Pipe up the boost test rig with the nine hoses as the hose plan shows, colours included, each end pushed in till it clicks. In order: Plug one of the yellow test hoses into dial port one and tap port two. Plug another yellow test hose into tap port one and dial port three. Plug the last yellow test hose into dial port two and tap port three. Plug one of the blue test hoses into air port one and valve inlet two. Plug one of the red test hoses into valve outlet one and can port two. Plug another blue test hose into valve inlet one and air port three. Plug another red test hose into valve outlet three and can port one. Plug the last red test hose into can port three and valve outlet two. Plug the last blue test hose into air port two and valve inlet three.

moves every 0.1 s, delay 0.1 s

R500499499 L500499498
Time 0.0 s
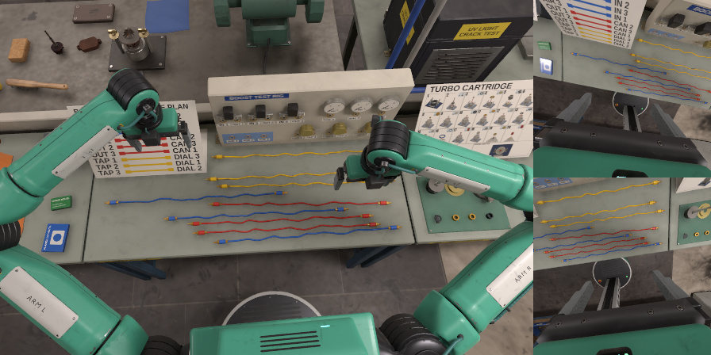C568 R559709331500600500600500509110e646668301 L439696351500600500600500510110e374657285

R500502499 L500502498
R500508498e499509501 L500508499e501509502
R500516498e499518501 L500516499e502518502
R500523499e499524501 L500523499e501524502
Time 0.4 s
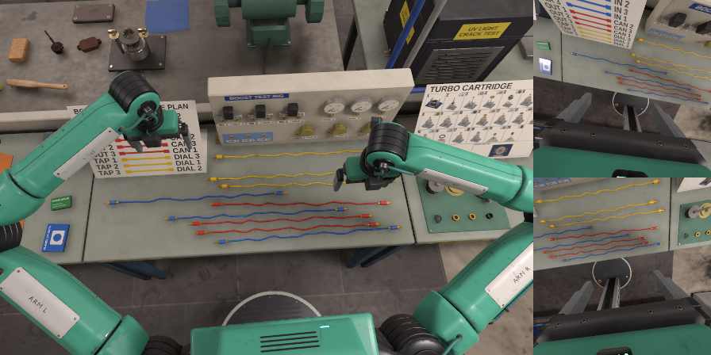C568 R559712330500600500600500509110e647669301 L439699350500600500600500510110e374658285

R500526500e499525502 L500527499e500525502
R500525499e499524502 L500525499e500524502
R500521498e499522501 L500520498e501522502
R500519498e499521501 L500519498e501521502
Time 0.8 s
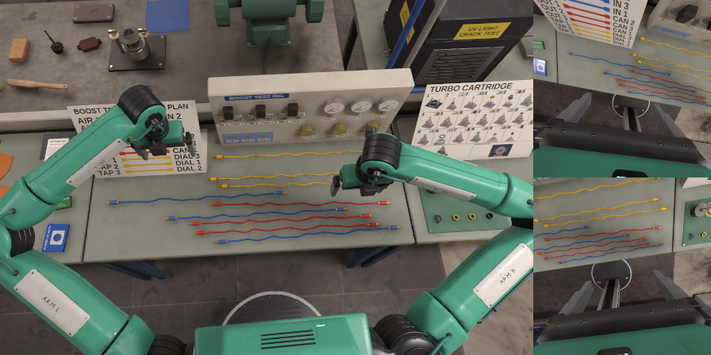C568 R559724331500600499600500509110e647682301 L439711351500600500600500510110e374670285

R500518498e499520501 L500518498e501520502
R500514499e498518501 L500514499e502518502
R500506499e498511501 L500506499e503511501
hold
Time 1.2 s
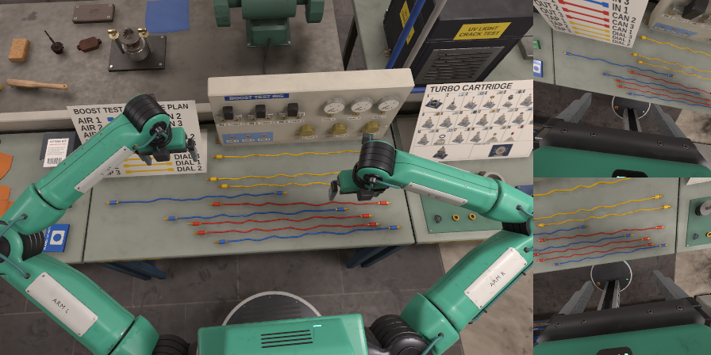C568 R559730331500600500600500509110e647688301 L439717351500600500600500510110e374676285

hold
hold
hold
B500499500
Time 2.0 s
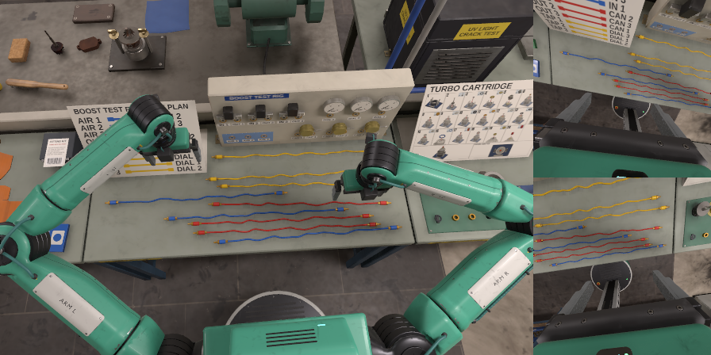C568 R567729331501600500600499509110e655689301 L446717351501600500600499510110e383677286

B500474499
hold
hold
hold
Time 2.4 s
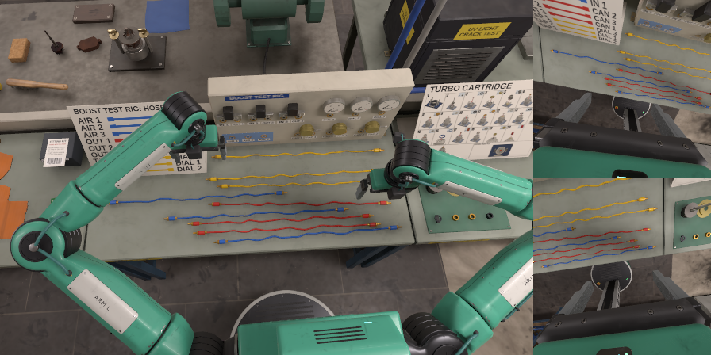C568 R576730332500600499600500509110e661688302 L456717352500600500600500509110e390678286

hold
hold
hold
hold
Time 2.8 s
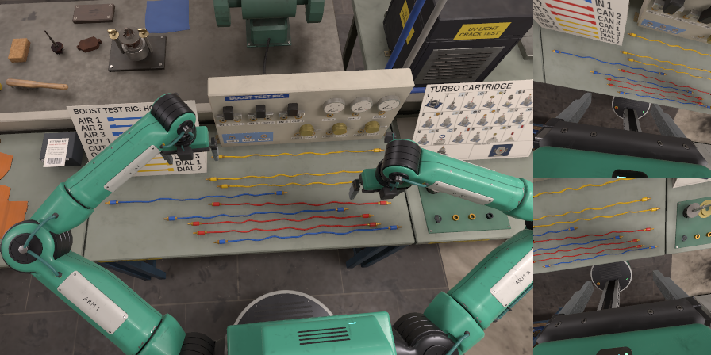C568 R574730332500600500600500509110e661688302 L454717352500600500600500509110e389677286

hold
hold
hold
R506511512504505498460 L501514506504494503460
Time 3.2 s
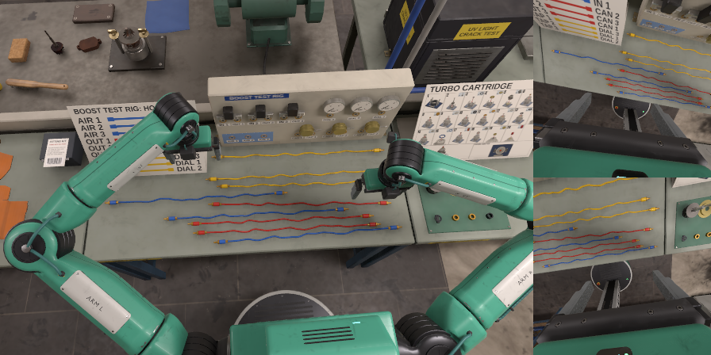C568 R574730332500600500600500509110e662689302 L454717352500600500600500509110e390677286

R514523526509510496460 L504528514507488506460
R517529532511512496460 L504535518508486508460
R516528532511512496460 L503534518509486508460
R515527531511512495478 L502533517510485507469e511503514
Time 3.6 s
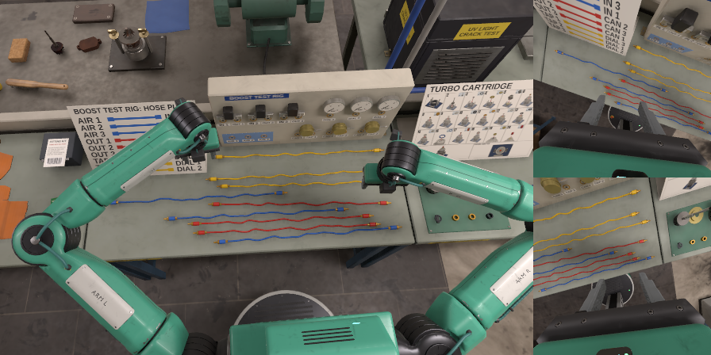C568 R580739342506599511600495495052e662692302 L455729358491599509596507526052e392679290

R515527531511513495500 L501533516510485507500
R515527531511513495500 L501533515509486507500
R515528531511512495500e496508507 L502534516509486508500
R515528532511512495500e495507508 L502533517509485508500
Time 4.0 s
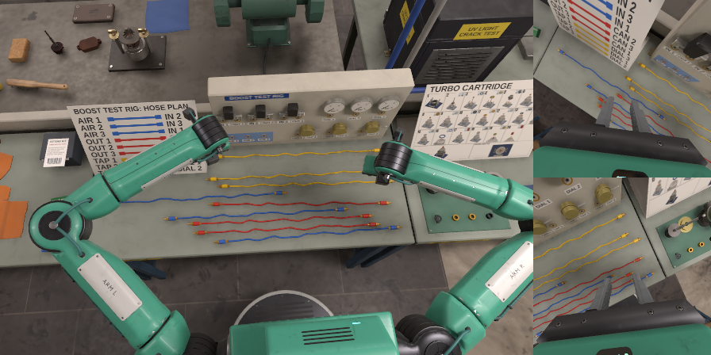C568 R586751356516596523596490476040e662696304 L456743365477596518587512548031e396681296

R516527532511512496500 L502533516509485507500
R516526531511512496500 L502532516509486507500
R516526530512513495500 L502533515509486508500
R515526531512513495500 L502533515510486508500
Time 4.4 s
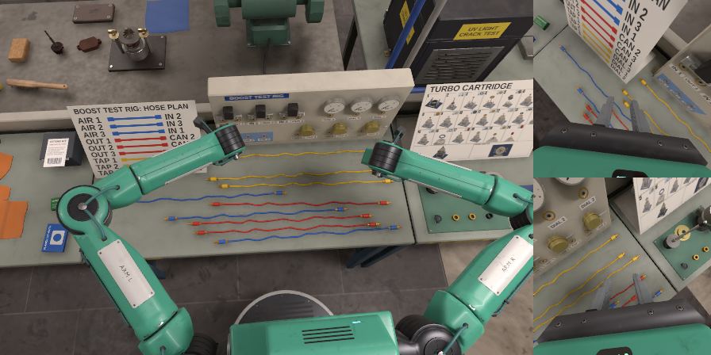C568 R593763370527590534590489457040e660700307 L457758373462589523573514567031e405685305

R515527531511512495500 L501533515510486507500e528514522
R515527530511512495500 L501533515509485507500e530517522
R515526529511512495500 L502532515509486507500
R515527529511512495500 L501534515509486508500
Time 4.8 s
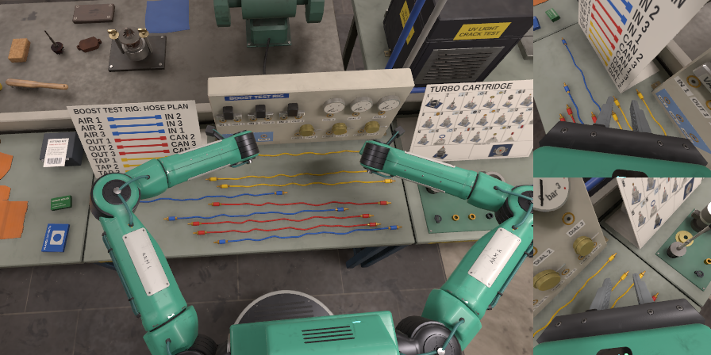C568 R599775383540582541579491440040e655706312 L458773380447581525555511583031e416691314

R515529528511512495500 L499535514509486508500
R515534526511512495500 L497539514509486507500
R514538523511511496500 L494541513509487506500
R511537517509509497500 L492539510507490505500
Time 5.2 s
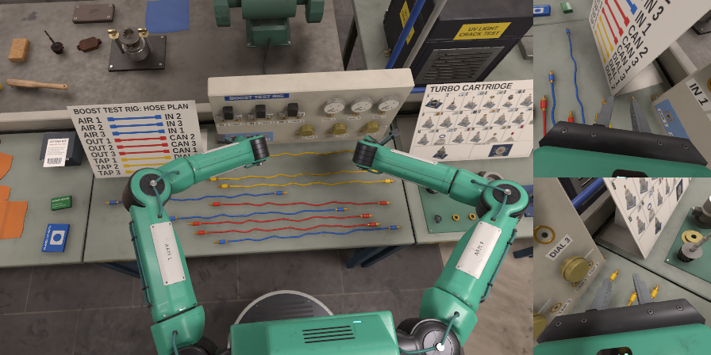C568 R606789395554572544567496426040e648713319 L457789387434572521535505594031e429703322

R508533510507507497500 L492533507505492504500
R504519504 L494519503503496502500
hold
R499498498
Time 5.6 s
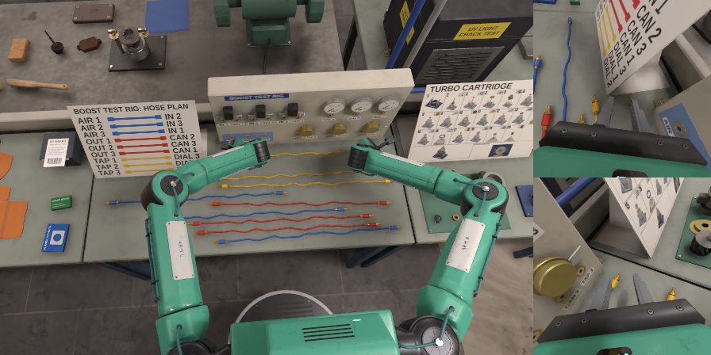C568 R609801400559567545560500420040e642722322 L455801390428567519526500597031e437715325

hold
L500500499500500500500
L500500500
R499504503500502500496 L500504503500499500500
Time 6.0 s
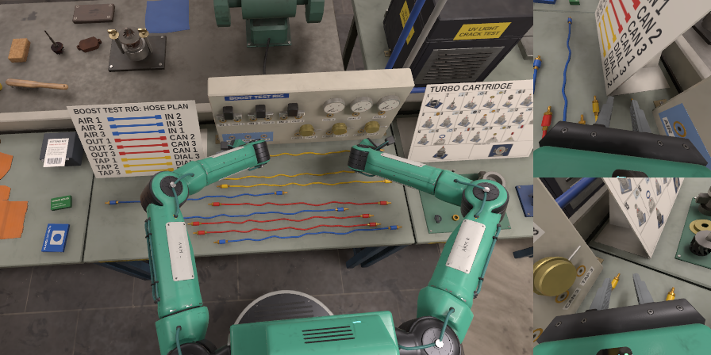C568 R609801399559567545561500420040e642722322 L455801390428567519526500597031e437715325

R500512507500505500500 L501510508500498500500
R499519511500507500500 L503516512500498500500
R499522514500507500500 L504519515500498500500
R499521513500506500500 L502519515
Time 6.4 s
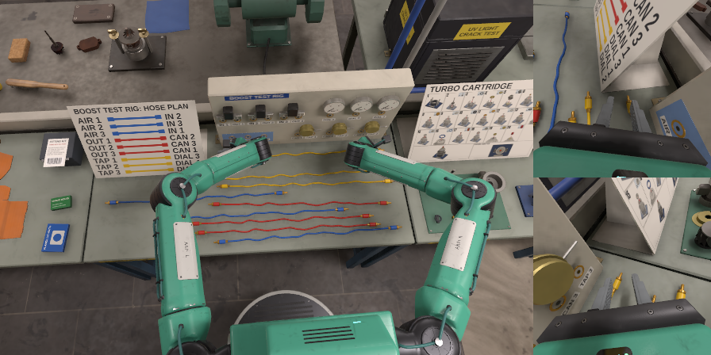C568 R609809404563567539553500415036e635727326 L456807395427567516522501597031e444722326

R499518512 L501517513501499500500
R499515508 L499513508
R499512503 L499512503
R500508499 L499508500
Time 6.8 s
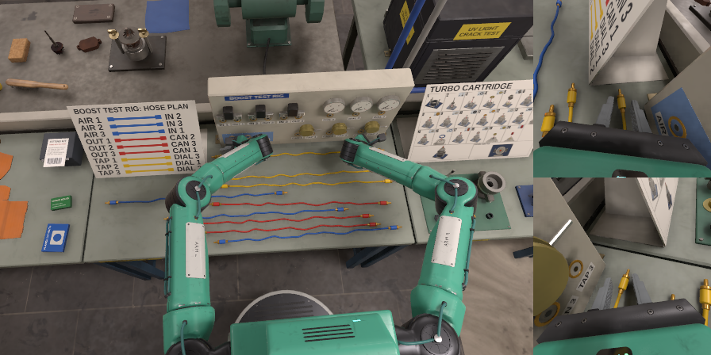C568 R609816408564567537551500414036e630731328 L456814400427567516521500598031e449727326

L500504498
hold
R499501499
hold
hold
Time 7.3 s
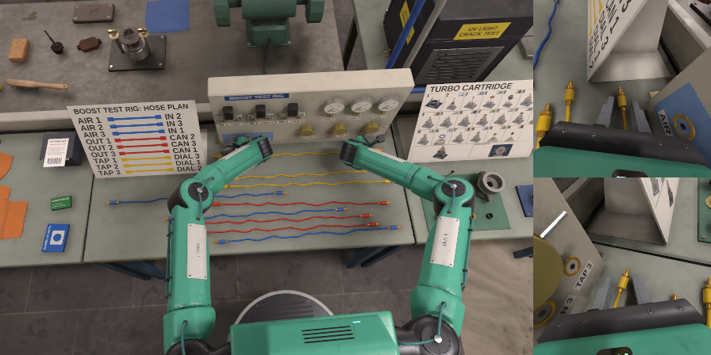C568 R609817408564567538551500414036e629732328 L456815400427567516522500598031e450730326

hold
L499498499
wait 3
L499500498
L499501498
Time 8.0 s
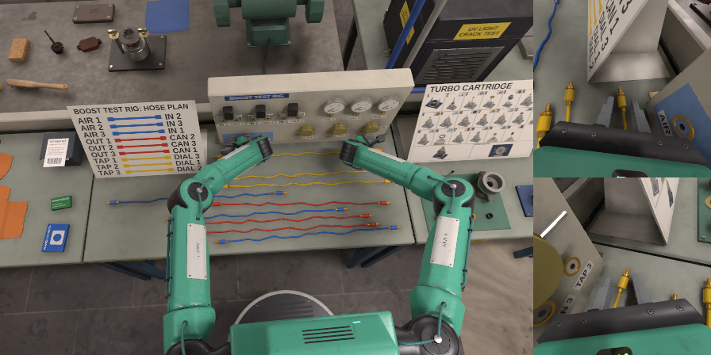C568 R609817408564567538551500414036e629732328 L456815400427567516522500598031e450729326

L500501499
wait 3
L499501499
hold
L499502499
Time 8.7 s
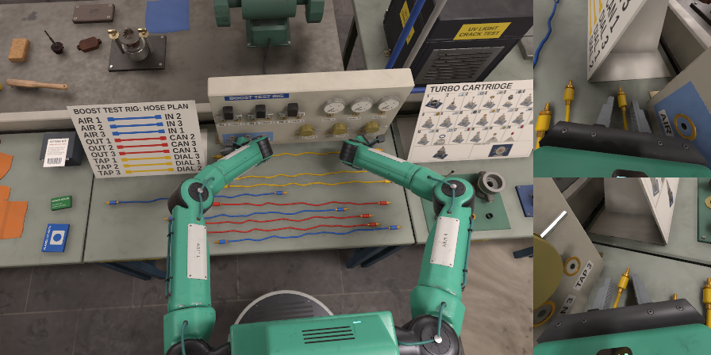C568 R609817408564567538551500414036e629732328 L456816400427567516521500598031e450730326

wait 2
R499500499 L496500500
R499499499 L493499501
L493499501
hold
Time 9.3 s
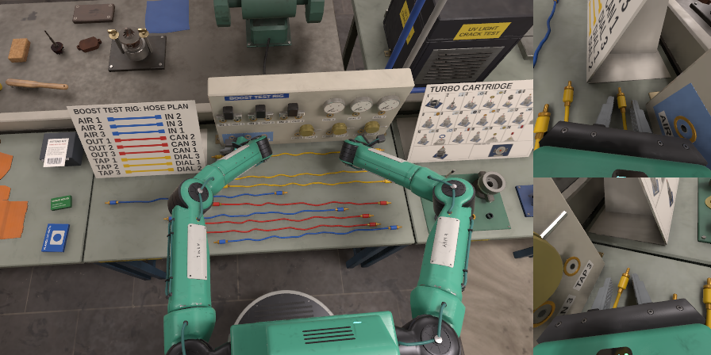C568 R609817408564567538551500414036e629732328 L455816400427567516521500598031e450730326

R500499499
R500499499500500500464 L499498499500500500469
hold
hold
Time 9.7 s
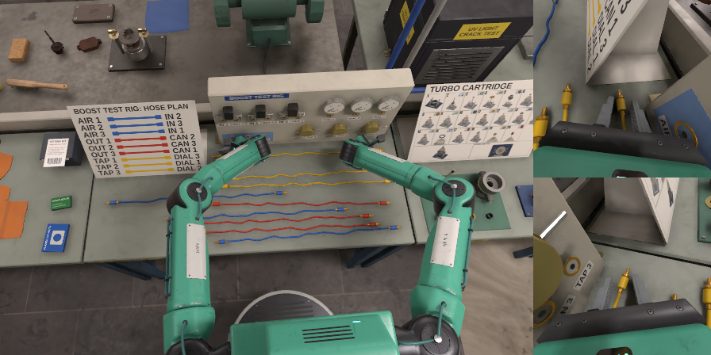C568 R609817408564567538551500414028e629732328 L455816400427567516521500598023e449730326

hold
hold
hold
hold
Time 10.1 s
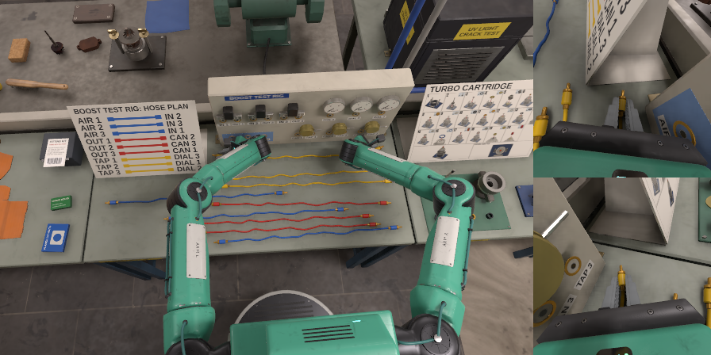C568 R609817408564567538551500414013e629732328 L455816400427567516521500598013e449730326

hold
R498485489501498500500 L502487488500502499500
R495471479501496500500 L506473477501505499500
R493460473501495501500 L509462469501506499500
R492458471500495501500 L511460467501506499500
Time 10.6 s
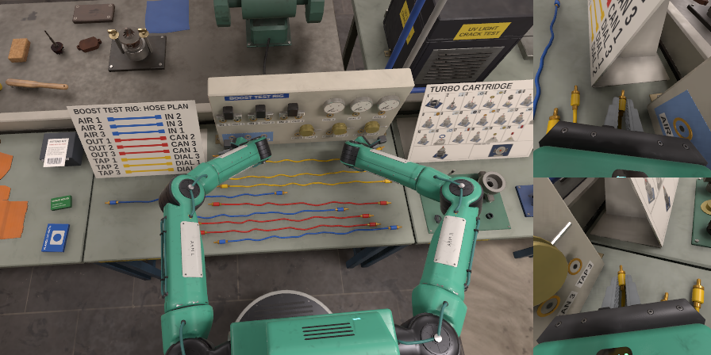C568 R608811404563567540554501416013e634728326 L456810396429567519525499597013e443723326

R493457472500493501500 L515458469501508498500
R494460474501491501500e524476486 L518460472501510498500
R496463478501489502500e526476483 L523462478501513498500
R498465482501486502500 L528464483502516497500
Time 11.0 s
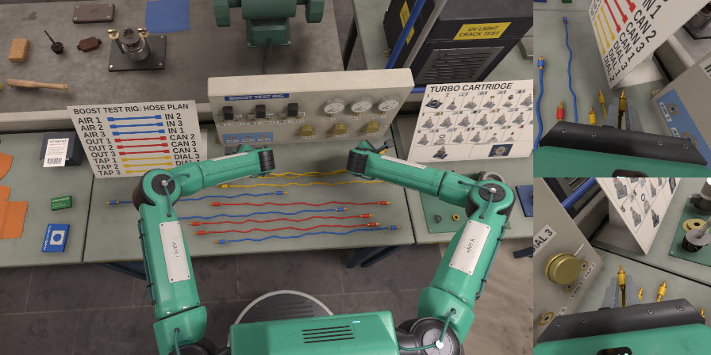C568 R605794393557568547562503422013e646718320 L462793384433568529537496593013e433707323

R500468485501485502500 L530467487503517497500
R500470487502485502500 L531468489503518497500
R499473489502485502500 L530471490503518497500
R498475490502485502500 L531471491503518496500
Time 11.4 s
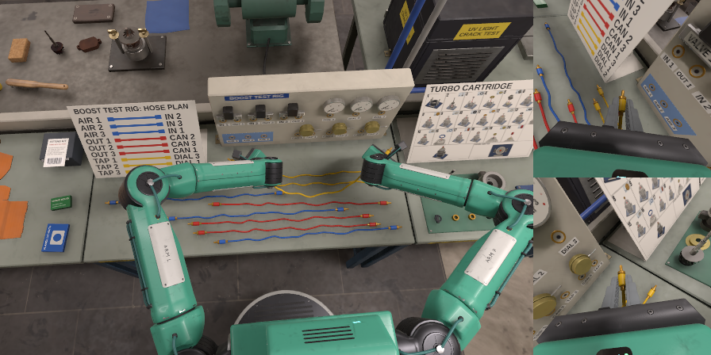C568 R605781387543568559577506437013e658710310 L475779378446569547559491581013e430696321

R497477490501485503500 L533473492503518496500
R496480491501484503500 L537475493503518496500e505483498
R495484492502484503500 L541478496503518497500
R494487494502484502500 L545481498503518497500
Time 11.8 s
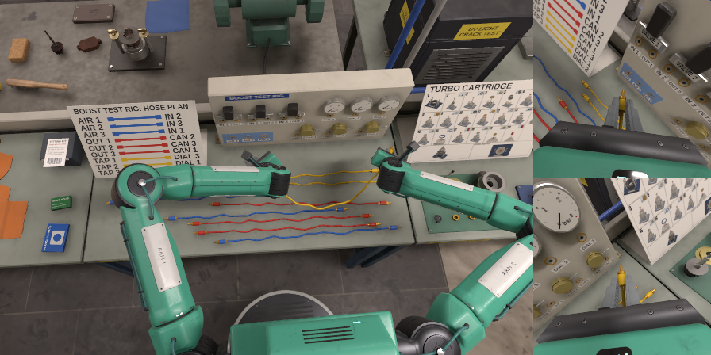C568 R604771383526568568589510456013e667707299 L490768375464569563577484562013e429688319

R492493496502484502500 L549486500503519496500
R490497498502484503500 L551489502503518496500
R488503500501485503500 L553492504503517496500
R486507502501486502500 L555494507503517497500
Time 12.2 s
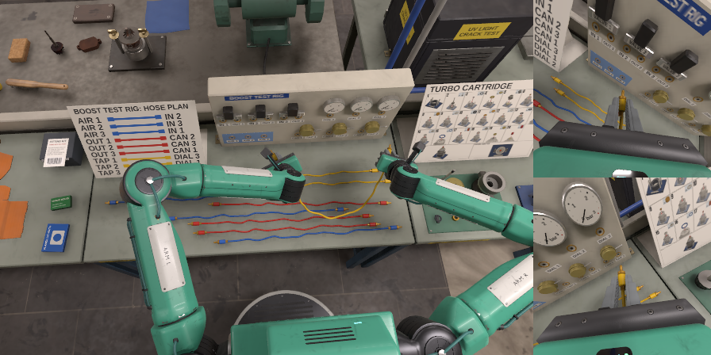C568 R601768381504567574597515481013e674708290 L513761375488567573591477536013e438685321

R484513505502487502500 L555497510503516497500
R481517508502489502500 L552500514502514497500e530509508
R475525514501491502500 L548503519502512497500e531512508
R470531519501492501500 L542505523502509498500e530514507
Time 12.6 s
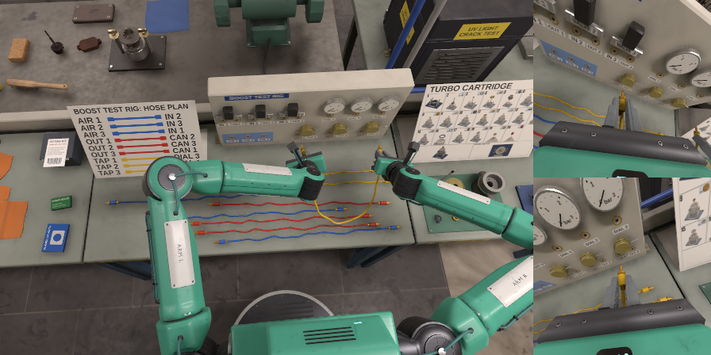C568 R594775385489565575598518499013e671711294 L537760381507565576595473514013e450688324

R469536521500495500500 L534508525501505498500
R469536521500497500500e472516535 L527509525501503499500
R471533521e469516534 L523508524
R475529519 L519507523500501499500
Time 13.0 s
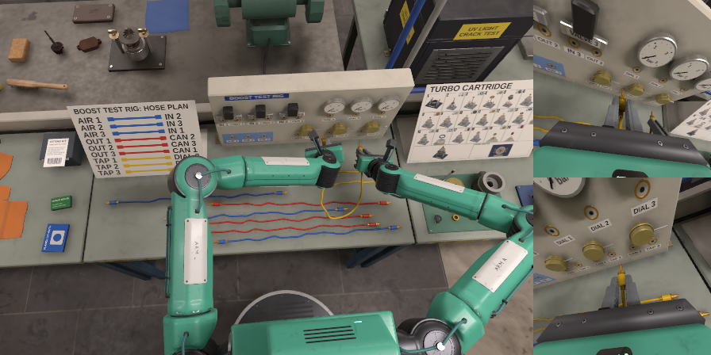C568 R581791394483565574598519506013e660717308 L552764392514563576596471507013e462695326

R483520517 L512505520
R490512515500499500500 L505505517
R495504515 L500502516501500500500
R498502514 L498502514
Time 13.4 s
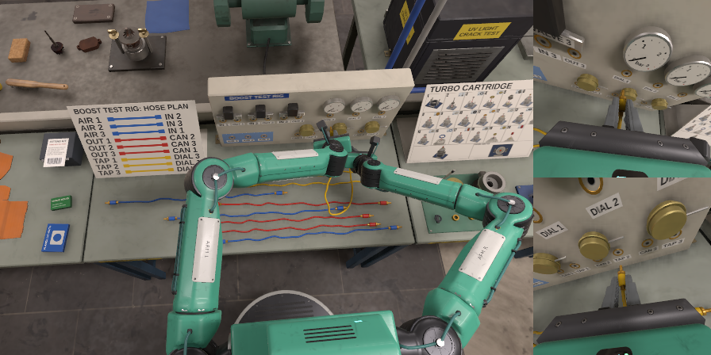C568 R575799401482565574598519507013e654721313 L557767400514563576595471506013e467698327

R498500509 L498501509
R499499502501501500500
hold
hold
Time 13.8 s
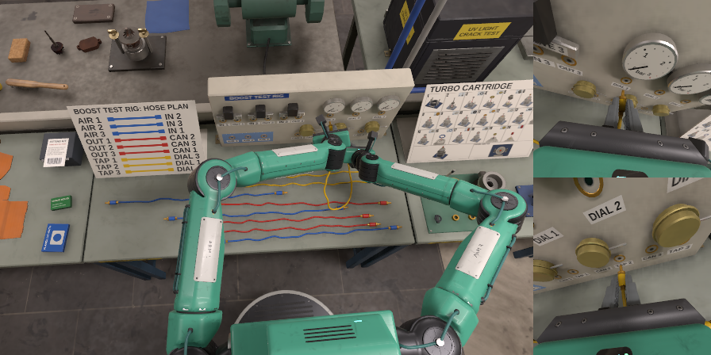C568 R574800406482565574598519507013e652722315 L556768405514563576595471506013e468700327

hold
R499499499
hold
R499498498
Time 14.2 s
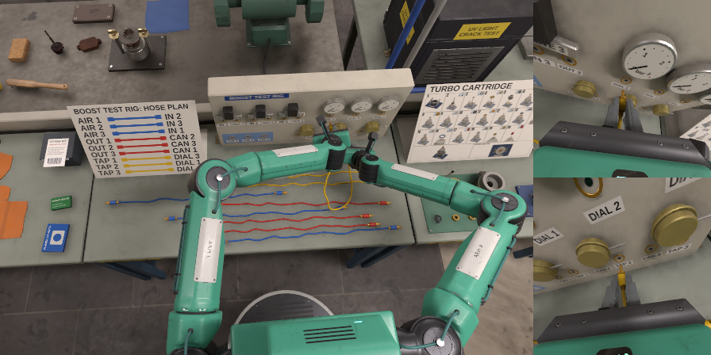C568 R574799405482564574598519507013e652722315 L556767404514563576595471506013e468700327

hold
hold
hold
hold
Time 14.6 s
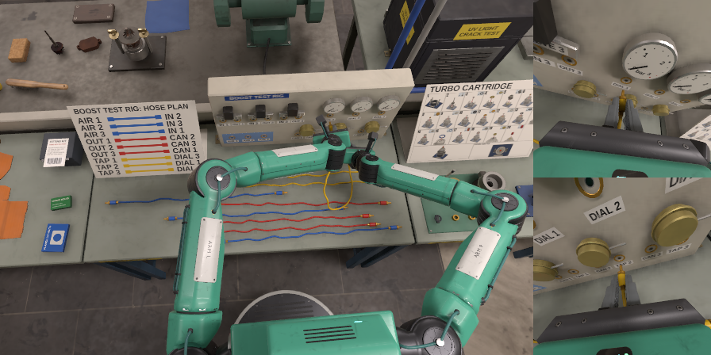C568 R574799405482564574598519507013e652722315 L556767404514563576595471506013e468700327

hold
hold
R498499503499499500500 L500498502499501500500
R498500507498498500500 L501497506
R498500508 L501498508
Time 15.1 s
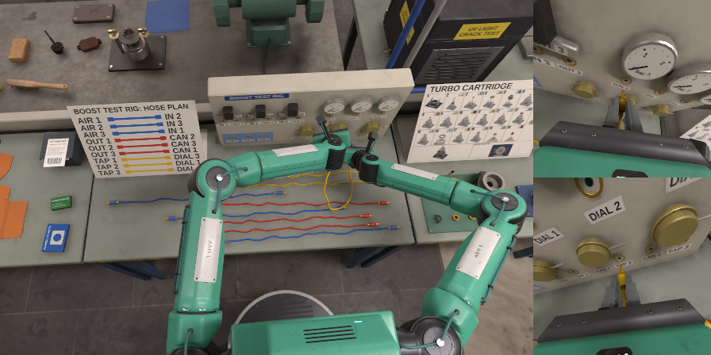C568 R574799406482565574598520507013e651721315 L556767405515564576596471506013e468700327

R499499508 L499499508
R499498507 L498499508
R499498506 L498498507
R498499506 L498498506
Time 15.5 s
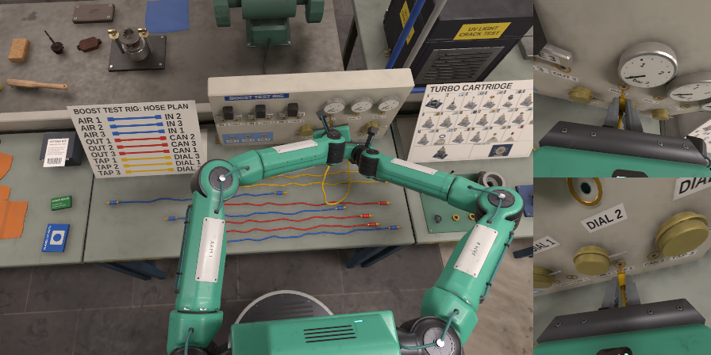C568 R574800410481566573598520508013e649721317 L557767409515564575596471506013e470701327

R498499506 L498498506
R499499508 L499499506
R499499509 L498499507
L498498506
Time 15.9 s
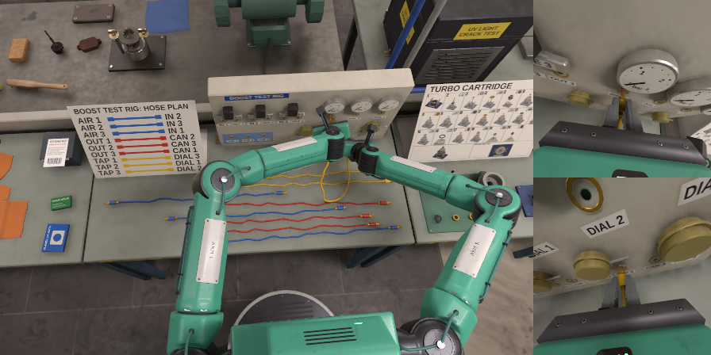C568 R574800412481566573598520508013e648720318 L557767411515564575596471506013e471702327

R499499505
hold
hold
L499498501
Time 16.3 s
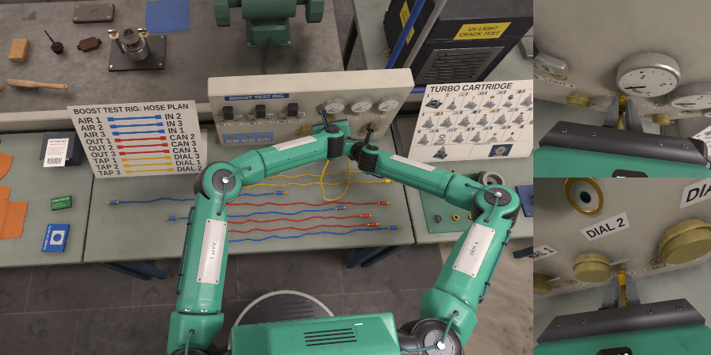C568 R574800412481566572598520508013e647720319 L557767412515564575596471506013e471702327

R499499505 L499498502
R498499508 L498498506
R498499511e490497508 L498498510500500499500
R498498514500500500500e491495507 L498497513500500499500
R498498513e493497505 L497498514
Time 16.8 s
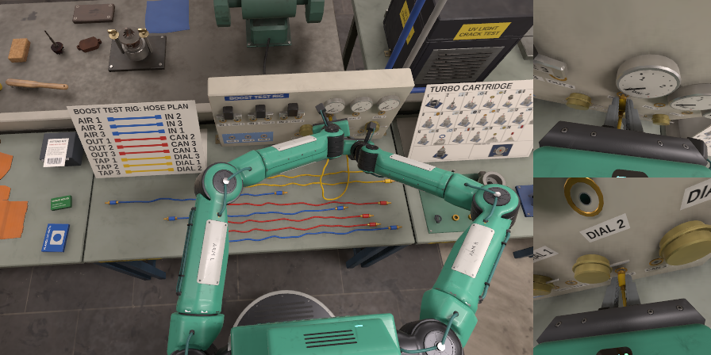C568 R574800413481566572598520508013e646719320 L557767413515565574595471506013e472703327

R498498513502500500500 L498498513
R498498513505500500500 L498498510504500500500
hold
hold
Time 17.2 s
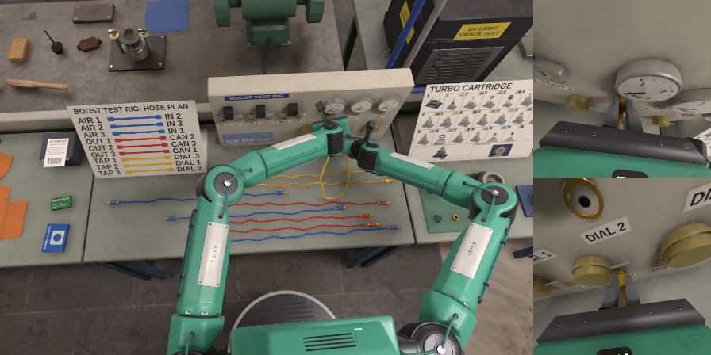C568 R574800414481567572598519508013e645719320 L556767414515565575596471506013e473704327

hold
R498498509501500500500 L498498505
R499498507500500500500 L499498501501500500500
R498498509499499500500 L499498500
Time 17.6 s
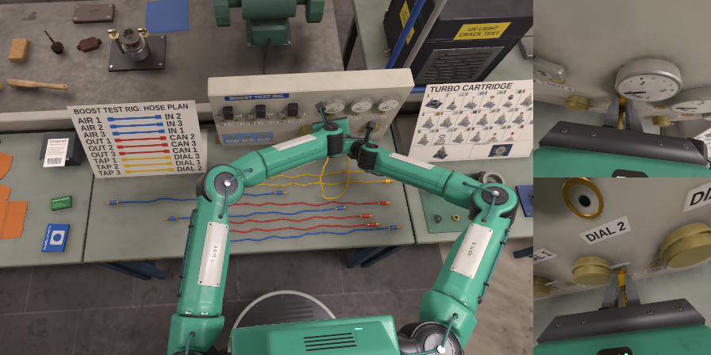C568 R574800414481568571598519508013e645718320 L556767414515565575596471506013e472704327

R498497512
R498498512502499500500
R498498512506499501500
R498498512507500501500
